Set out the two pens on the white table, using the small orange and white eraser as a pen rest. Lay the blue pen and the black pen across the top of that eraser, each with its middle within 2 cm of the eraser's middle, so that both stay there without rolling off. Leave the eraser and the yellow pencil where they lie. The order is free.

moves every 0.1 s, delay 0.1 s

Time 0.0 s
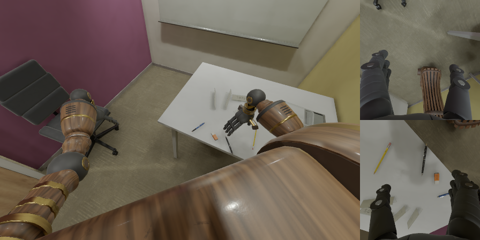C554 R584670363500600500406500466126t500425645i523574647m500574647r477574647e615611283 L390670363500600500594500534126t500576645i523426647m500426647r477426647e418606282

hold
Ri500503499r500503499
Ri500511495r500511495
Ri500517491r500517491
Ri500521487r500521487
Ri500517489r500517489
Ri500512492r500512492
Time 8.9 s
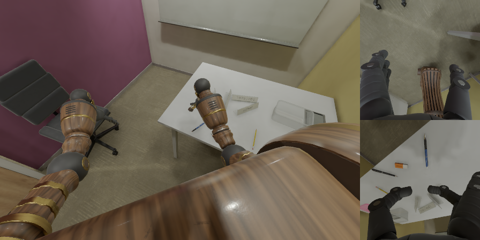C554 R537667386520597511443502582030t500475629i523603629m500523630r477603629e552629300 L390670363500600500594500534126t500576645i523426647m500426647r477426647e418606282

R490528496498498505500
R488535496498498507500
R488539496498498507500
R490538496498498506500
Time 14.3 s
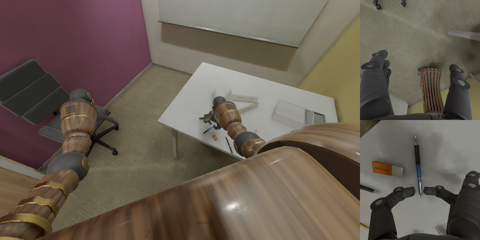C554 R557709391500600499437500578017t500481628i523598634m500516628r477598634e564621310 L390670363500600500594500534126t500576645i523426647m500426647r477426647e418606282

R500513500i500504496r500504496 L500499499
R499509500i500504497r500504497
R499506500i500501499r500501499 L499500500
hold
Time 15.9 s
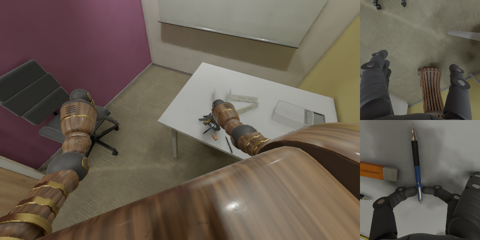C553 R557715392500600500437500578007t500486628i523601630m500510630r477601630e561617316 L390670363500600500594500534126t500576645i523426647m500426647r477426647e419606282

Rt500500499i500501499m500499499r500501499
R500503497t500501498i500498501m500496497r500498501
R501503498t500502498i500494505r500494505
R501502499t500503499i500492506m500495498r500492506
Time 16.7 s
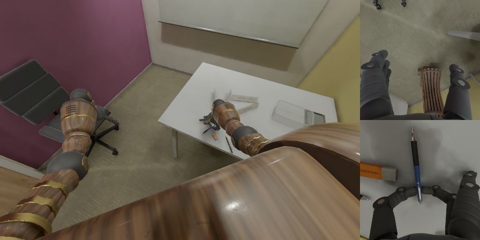C553 R557714393499600502437498578005t500486628i523593637m500509630r477594637e561618315 L390670363500600500594500534126t500576645i523426647m500426647r477426647e419605283

R501492497i500496503r500495503
R501488498m500494497r500493504
R501481498500501500500r500493504
R502475495501502501500
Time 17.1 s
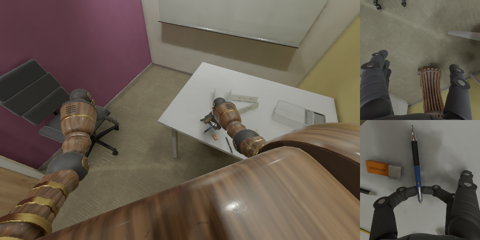C554 R557710392500600501437499578004t500487628i523588640m500509630r477587641e563620312 L390670363500600500594500534126t500576645i523426647m500426647r477426647e418606282

R505474489503504502500r500495503
R509474485505507504500
R510479481507509505500
R512487477508510506500
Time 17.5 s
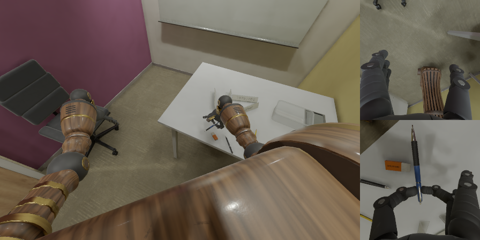C554 R560698387496600507444492582004t500487628i523589640m500509630r477581644e573626301 L390670363500600500594500534126t500576645i523426647m500426647r477426647e419606282

R511496476509510506500
R509503479508509505500
R506506485506507503500
R504507490504505502500
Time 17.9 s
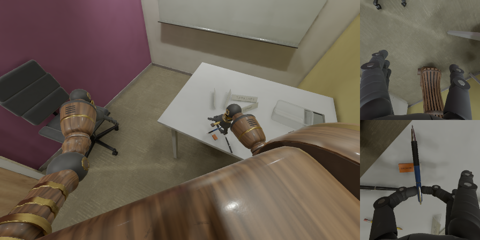C553 R564697378491597520457478588004t500487628i523589640m500509630r477581644e588629285 L389670363500600500594500534126t500576645i523426647m500426647r477426647e418606282

R503505494502503502500
R502502497501501501500
R501500499
R501500499 L501499500
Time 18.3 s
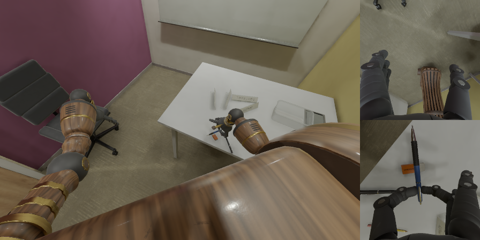C554 R565699376490597524461474588004t500487628i523589640m500509630r477581644e591629279 L389670363500600500594500534126t500576645i523426647m500426647r477426647e418606282

hold
R499504501
R498510504500501500500 L500500500
R497514504
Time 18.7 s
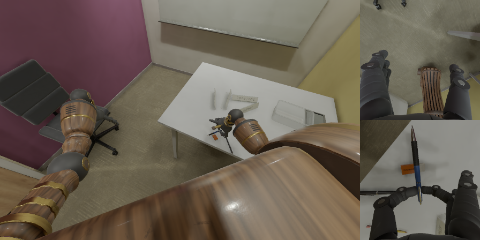C554 R565701376490597524462474589004t500487628i523589640m500509630r477581644e590630280 L390670363500600500594500534126t500576645i523426647m500426647r477426647e418606282

R498516504 L500499499
R500516504 L501499500
R500515503 L501500501
R499511503
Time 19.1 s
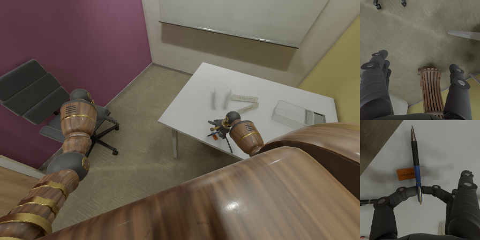C553 R565708378490597524462474589004t500487628i523589640m500509630r477581644e586631282 L390670363500600500594500534126t500576645i523426647m500426647r477426647e419606282

R499507501 L500500500
R499504500
hold
hold
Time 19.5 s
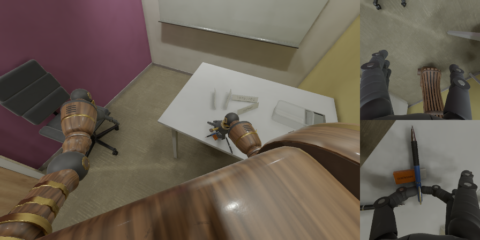C554 R564711379490597524462474589004t500487628i523589640m500509630r477581644e584631283 L390670363500600500594500534126t500576645i523426647m500426647r477426647e419605283

L499499499
hold
hold
R500499500
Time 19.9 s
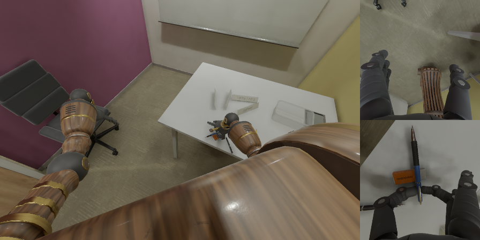C554 R564711378490597524462474589004t500487628i523589640m500509630r477581644e584631283 L390670363500600500594500534126t500576645i523426647m500426647r477426647e418606282

L501499499
R500498499
R500499499 L499500500
hold
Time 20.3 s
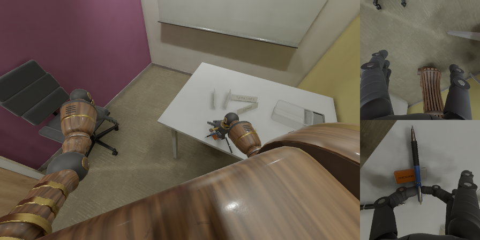C553 R564710379490597524462474589004t500487628i523589640m500509630r477581644e583631283 L389670363500600500594500534126t500576645i523426647m500426647r477426647e418606282

R499500501 L499500499
R500499500
Rt500503499m500495498
Rt500501499m500498499
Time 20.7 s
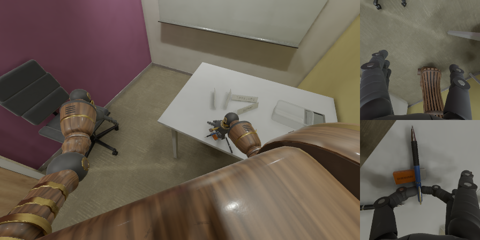C554 R564710379490597524462474589004t500487628i523589640m500509630r477581644e584631283 L389670363500600500594500534126t500576645i523426647m500426647r477426647e418606282

R501500499500501500500t500499500m500501500 L502500501
Rt500498500m500502500
Rt500496500m500503500 L500499500
Rm500503500
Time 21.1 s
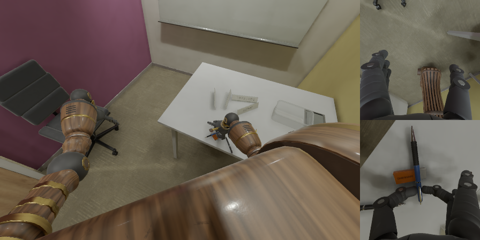C554 R564711378490597524463474589008t500485629i523589640m500511631r477581644e584631283 L390670363500600500594500534126t500576645i523426647m500426647r477426647e419606282

Ri500502499m500504500r500503499
R500499499t500499500i500506495r500512493
R501499500t500501500i500505496r500515490 L501500501
R501497500t500501500i500510492r500512491
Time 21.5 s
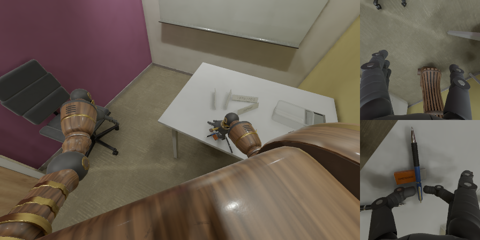C553 R564710379490597524463474589014t500483629i523590639m500514631r477588641e584631283 L390670363500600500594500534126t500576645i523426647m500426647r477426647e418605283

R501494499i500510492r500507495 L500500500
R501491497i500509493r500508493
R501487496
R502484496499504500500
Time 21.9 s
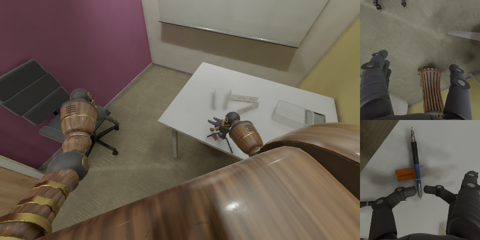C554 R565707377490597524463474589014t500484629i523596635m500515631r477599632e585631282 L390670363500600500594500534126t500576645i523426647m500426647r477426647e419605282

R503483496499509500500t500496501i500504497m500504500r500504496
R503484495498514499500t500492501i500504497m500508500r500504496
R504486494497517499500t500492500i500504496r500506494
R506487494498518500500i500503497 L500499499
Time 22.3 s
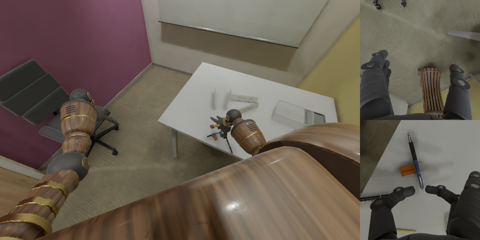C554 R566700375495597523478477595022t500480629i523600632m500519631r477598633e589630280 L390670363500600500594500534126t500576645i523426647m500426647r477426647e419606282

R506490493498518500500i500504496
R505492494497519500500i500504496r500504496
R504494495497519500500
R505495495497518500500 L500500500
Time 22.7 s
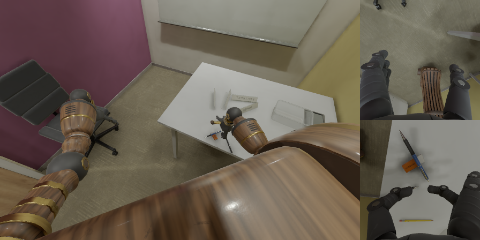C553 R568696373501598520506480598029t500476628i523599632m500523631r477599632e590630279 L389670363500600500594500534126t500576645i523426647m500426647r477426647e418606282

R505496493497518500500
R506496493497519501500
R506497493497519501500i500504496r500504496
R507498493497518501500
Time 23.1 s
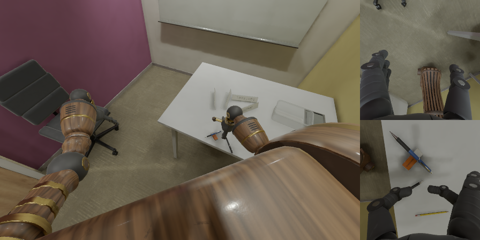C553 R571695370505599515534485593030t500475629i523598633m500523631r477598633e591629279 L389670363500600500594500534126t500576645i523426647m500426647r477426647e418606282

R506499494498518501500
R506499494498519501500
R506499493498519501500i500504496r500504496
R506500493498518502500
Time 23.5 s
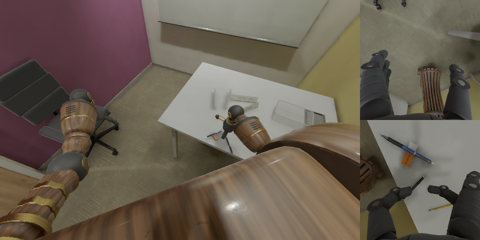C554 R574694367507599509562489578030t500475629i523598633m500523631r477598633e593628279 L390670363500600500594500534126t500576645i523426647m500426647r477426647e419606282

R506501494498518502500
R507501494498518502500
R506501493498518502500i500504496r500506494
R506501493498519502500 L500499499
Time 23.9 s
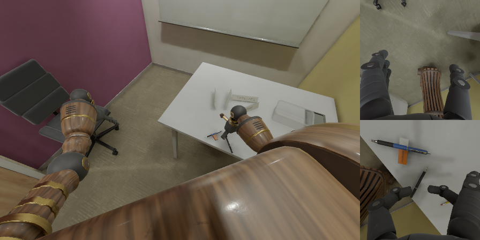C554 R577695364506600504579493561030t500475629i523598633m500523631r477598633e595627279 L390670363500600500594500534126t500576645i523426647m500426647r477426647e419606282

R506502493499519502500r500504496
R507504494499519503500r500504496
R507505494499518503500i500504496
R506504495499516502500r500504496
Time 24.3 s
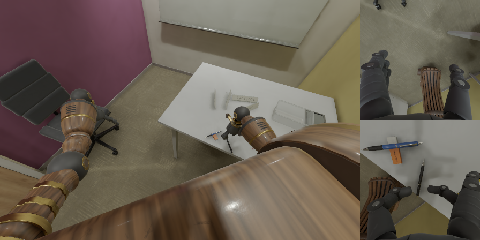C553 R579696362503600501594497535030t500475629i523598633m500523631r477598633e598626279 L390670363500600500594500534126t500576645i523426647m500426647r477426647e419605283

R505504495499513502500
R503503496500510501500 L500499499
R502502497500506501500
R500501499500503501500i500504496r500504496 L499499499
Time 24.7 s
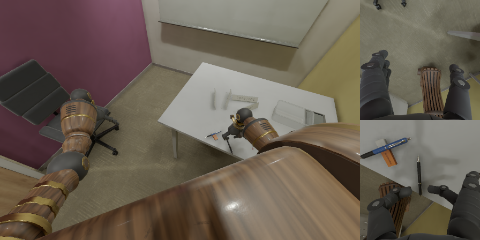C553 R581698360501600500598499517030t500475629i523597634m500523631r477598633e600625278 L390670363500600500594500534126t500576645i523426647m500426647r477426647e418605283

R500500500
L500500500
hold
Ri500504497r500504496
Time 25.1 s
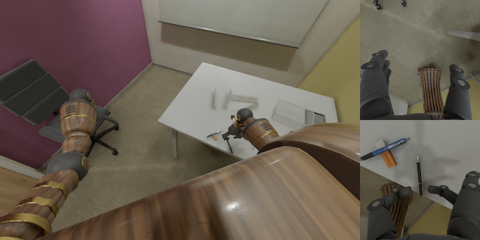C554 R581698359500600500599500516030t500475629i523597634m500523631r477598633e601624277 L390670363500600500594500534126t500576645i523426647m500426647r477426647e418606282

hold
L500499499
R497500501i500504496 L499500499
Rr500504496
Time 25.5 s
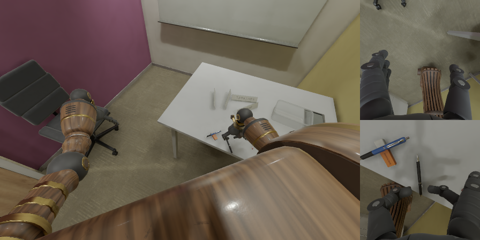C553 R580698360500600500599500516030t500475629i523599632m500523631r477598633e601625278 L389670363500600500594500534126t500576645i523426647m500426647r477426647e418606283

Ri500504497
Ri500502498
Ri500504496
R500506502t500501500i500501499m500498499r500505496
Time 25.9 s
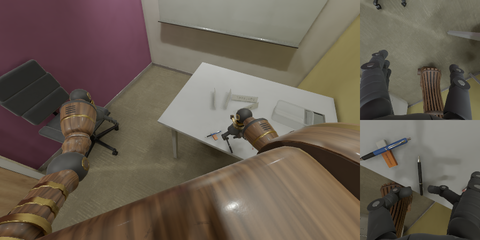C554 R580698360500600500599500516030t500475629i523601631m500523631r477597634e600625278 L389670363500600500594500534126t500576645i523426647m500426647r477426647e418606282

R500516507t500503499i500498502m500495498r500503497
R499525509t500501500i500501500m500499499r500505496
R498529508t500503500i500498502m500496499r500502498 L500500501
R499526503t500500501i500501499m500500501r500504496 L500499499
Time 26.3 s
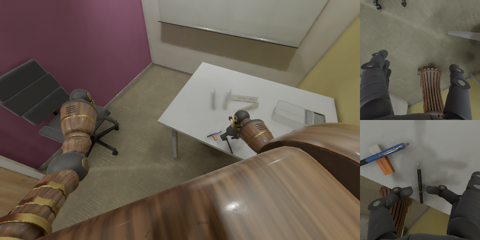C554 R580708363500600499599500516025t500477628i523602630m500520630r477599632e593628281 L390670363500600500594500534126t500576645i523426647m500426647r477426647e419606282

R500518500t500502499i500499500m500497499r500502498
R501512499t500501500i500502498m500500501r500504497
R501508500i500503497m500501501
R500505501i500504496r500502498
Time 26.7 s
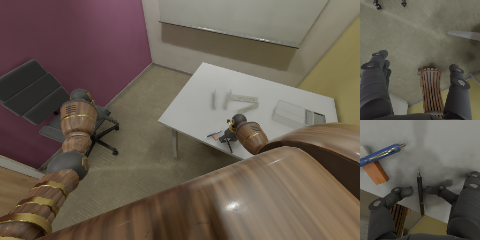C553 R580714363500600500599500516023t500478628i523599632m500518630r477600632e590629283 L390670363500600500594500534126t500576645i523426647m500426647r477426647e418605283

Ri500505495r500502498
Rt500500501
Rm500502501
Ri500505495
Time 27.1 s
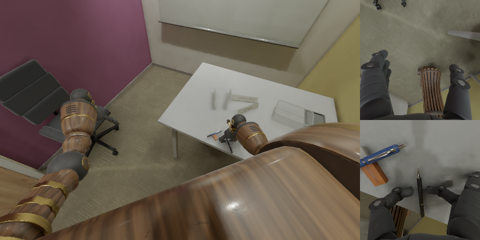C553 R580715364500600500599500516023t500478628i523601630m500519630r477602629e590629283 L390670363500600500594500534126t500576645i523426647m500426647r477426647e419605283

Rt500505501i500502498m500496501
Ri500501499
hold
Rt500503501m500496501
Rt500503501m500496501
